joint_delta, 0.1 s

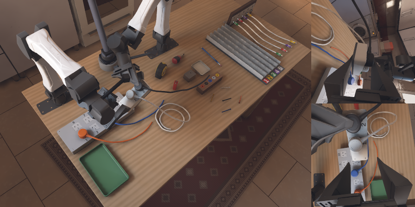R joints 10 3 97 75 62 93, 341 -130 982, 0 48 -88, 99 13 7, 75. L joints 75 1 132 -16 141 -100, 314 -25 989, 90 -34 -28, 5 -56 82, 51. Camera 783 -365 1761, -40 37 -84, 60 80 6

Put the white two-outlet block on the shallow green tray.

R501504494520505523500 L500500500501501500490
